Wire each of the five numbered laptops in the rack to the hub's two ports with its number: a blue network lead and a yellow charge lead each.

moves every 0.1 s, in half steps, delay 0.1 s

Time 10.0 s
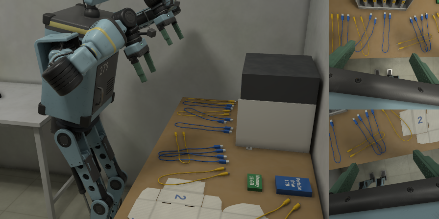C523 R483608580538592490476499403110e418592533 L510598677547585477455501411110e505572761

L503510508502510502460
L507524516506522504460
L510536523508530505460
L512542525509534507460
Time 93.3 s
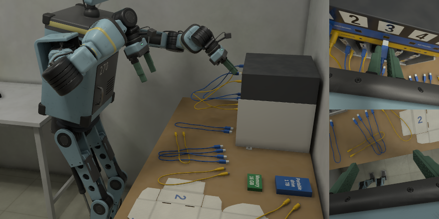C523 R483608580538592490476499403110e418592533 L576627650569570481476498403013e512611729

L512498497
L514500497
L516500495
L520500495
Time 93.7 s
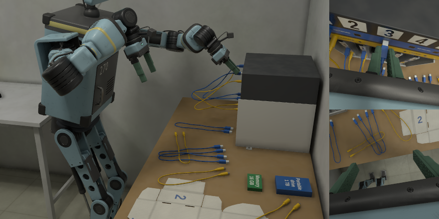C523 R483608580538592490476499403110e418592533 L578627650569570481476498403013e512610727

L526502494
L528502494
L530502494
hold
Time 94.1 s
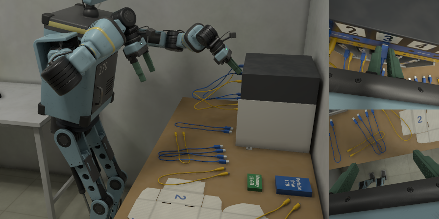C523 R482607581538592490476499403110e418592533 L580626649568571482476498403013e511609725

hold
L514502497
L506500500
L504500500
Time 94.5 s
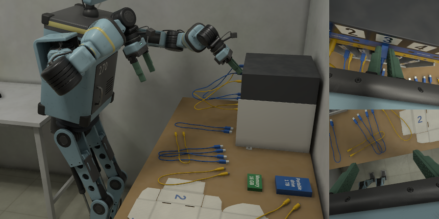C523 R483608580538592490476499403110e418592533 L580626649568571482476499403013e512610726

hold
hold
hold
L504500500500500498510
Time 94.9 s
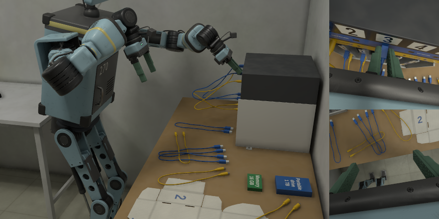C523 R483608580538592490476499403110e418592533 L580626649568571482476498403013e512610726

L504500500500500498509
hold
hold
L496498500
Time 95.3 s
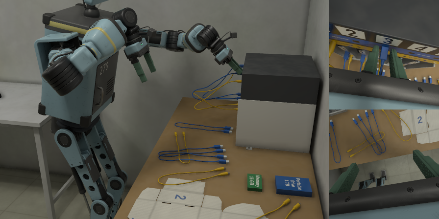C523 R483608580538592490476499403110e418592533 L581626649569570482476499403022e512610726

L478484506
L459468513498500498500
L448456530498502498500e505488546
L449456548500506498500e504486562
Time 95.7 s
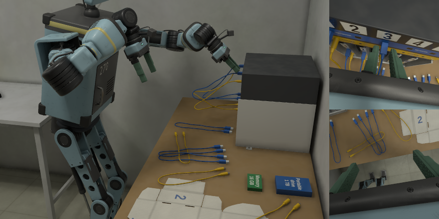C523 R483608580538592490476500403110e418592533 L573621652570569480475498403022e512609732

L469464570500510500500e502492578
L490474587500512502500
L503482594500516502500
L505482596500518500500
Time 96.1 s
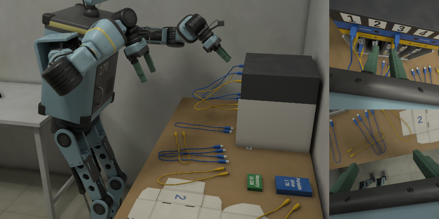C523 R483608580538592490476500403110e418592533 L569614669568569474466498406022e511609750

L503482598502516500500
L503480598502516502500
L505482596500516502500e468492588
L506484592500516500500
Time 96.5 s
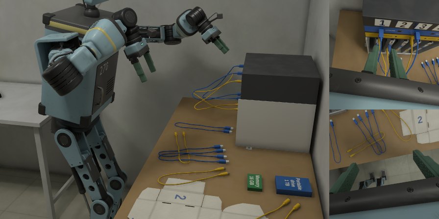C523 R483608580538592490476500403110e418592533 L570610690564569467455499411022e505608770

L504484578500514500500
L502486558500510500500
L500494530
L501500508
